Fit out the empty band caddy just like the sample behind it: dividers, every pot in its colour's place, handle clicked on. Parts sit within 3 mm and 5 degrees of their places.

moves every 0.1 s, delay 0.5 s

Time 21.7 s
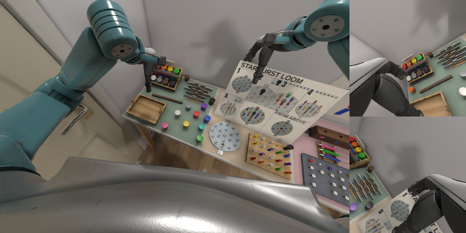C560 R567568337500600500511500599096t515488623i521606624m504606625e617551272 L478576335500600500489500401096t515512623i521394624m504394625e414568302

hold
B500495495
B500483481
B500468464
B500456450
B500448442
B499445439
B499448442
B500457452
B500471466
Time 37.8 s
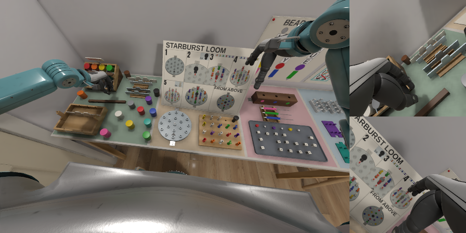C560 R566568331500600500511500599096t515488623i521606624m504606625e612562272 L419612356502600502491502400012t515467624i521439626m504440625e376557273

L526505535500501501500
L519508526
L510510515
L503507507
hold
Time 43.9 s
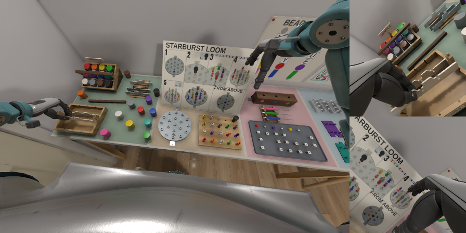C560 R566568331500600500511500599096t515488623i521606624m504606625e612562272 L377614314498600501494501400001t515462625i521447626m505445625e365524233

L502503500
L500503500500500499500
L499503500500500498500
L499504500500500497500
L498504500
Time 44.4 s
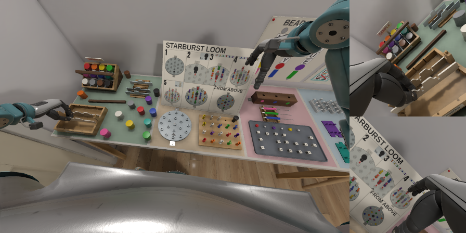C560 R566568331500600500511500599096t515488623i521606624m504606625e612562272 L378616314498600501494501400001t515462625i521447626m505445625e365525233

hold
hold
hold
hold
L500504500499500499500t500495498i500503499
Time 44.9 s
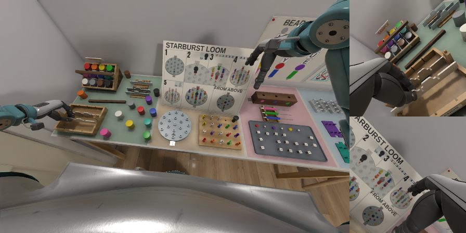C560 R566568331500600500511500599096t515488623i521606624m504606625e612562272 L378618314501600501494501400001t515462625i521447626m505445625e365525234

L500508500t500493498i500504499m500502500
L500509501m500502499
L500508500t501495499
L500505500t500499499i500501499m500500499
L500503500t500501500i500499500m500499500
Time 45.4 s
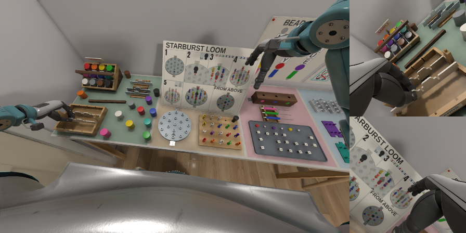C560 R566568331500600500511500599096t515488623i521606624m504606625e612562272 L377619314502600501494501400000t515461624i521447626m505445625e364525235

Lt500502500i500498500m500498500
Lt500502500i500498500m500498500
Lt500503500i500497500m500497500
Lt500504500i500494500m500496500
hold
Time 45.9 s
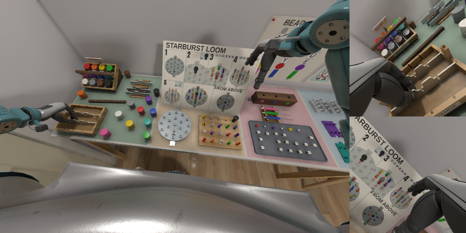C560 R566568331500600500511500599096t515488623i521606624m504606625e612562272 L377622314502600501494501400001t515462624i522446626m505445625e364527236

hold
L501491500
L503481502
L515477510
L529478519
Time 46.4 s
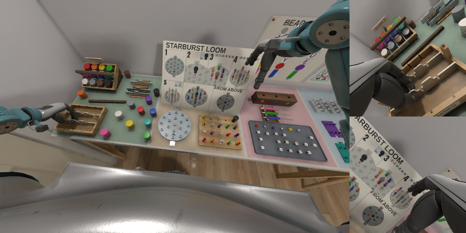C560 R566568331500600500511500599096t515488623i521606624m504606625e612562272 L377623314502600500494501400011t515466624i522440626m505440625e364528236

L539485526500501500500
L543492529500501501500
L546497530500501501500
L546500530
L546501530500501500500
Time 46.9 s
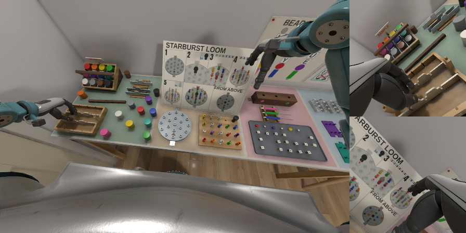C560 R566568331500600500511500599096t515488623i521606624m504606625e612562272 L384614319502600500494501400012t515466624i522439626m505439625e364526236

L546501530500501500500
L546501530500501500500
L546501530500501500500e519521543
L545501529500502501500e523518543
L544502528e526517541
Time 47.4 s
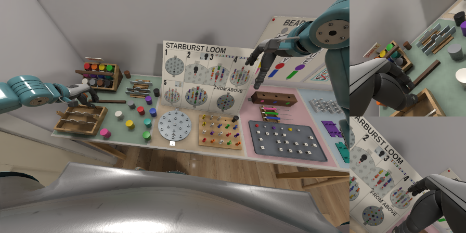C560 R566568331500600500511500599096t515488623i521606624m504606625e612562272 L408612335501600500492500400012t515466624i522439626m505439625e366539254

L542504527
L539505526501501500500
L529508519
L517510511
L507507504
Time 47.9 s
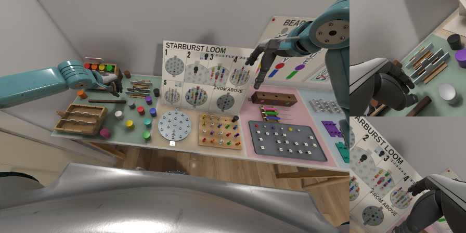C560 R566568331500600500511500599096t515488623i521606624m504606625e612562272 L432613350500600499490499401012t515466624i522439626m505439625e377550277

hold
hold
hold
L501506501
L502512501
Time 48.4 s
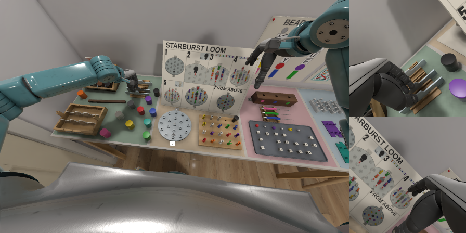C560 R566568331500600500511500599096t515488623i521606624m504606625e612562272 L446616359500600500489500401012t515466624i522439626m505439625e387556288

L501514500
L500512500t500497500i500504500m500502500
L500508500t500495500i500506500m500504500
L500504500t500495500i500506499m500504500
L500504500t500495500i500507500m500503501
Lt500496500i500505500m500503501
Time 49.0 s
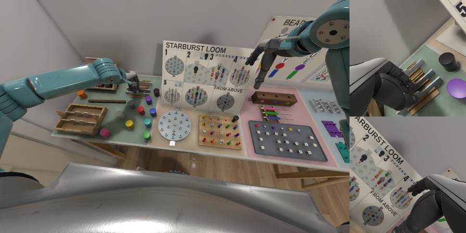C560 R566568331500600500511500599096t515488623i521606624m504606625e612562272 L446620359500600500489500401012t515466624i522439626m505439625e388558288

Lt500501500i499501499m500503501
Lt500496499i499504499m500499500
Lt501491497i499506498m500499499
L500502499t501489496i499508497m500500499
L499494499t501492497i500506498
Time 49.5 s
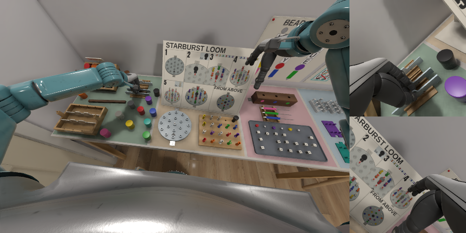C560 R566568331500600500511500599096t515488623i521606624m504606625e612562272 L446622360500600501489501401001t515461625i522446627m504445625e388559288

L498484498499499500500t501494498i500505498
L490473495500494500500t501495499i500505498m499500500
L481470489500488501500t501496499i499504499e486483492
L473476486500484501500i500503499m500501500
L470486485500482501500t500496499
